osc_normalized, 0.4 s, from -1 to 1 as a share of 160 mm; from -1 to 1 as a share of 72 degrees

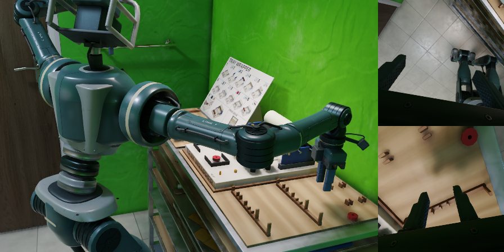R 355 -611 89, -1 0 -100, -71 -71 0, 40. L 356 412 328, 0 0 -100, 0 -100 0, 110. Base. Camera -633 -933 640, 71 60 -37, 66 -75 3

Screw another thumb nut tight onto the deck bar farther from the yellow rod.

[0.010, -0.379, -0.095, 0.003, -0.005, 0.221, 0.28, 0.000, 0.000, 0.000, 0.000, 0.000, 0.000, -1.00, 0.000, 0.000, 0.000]
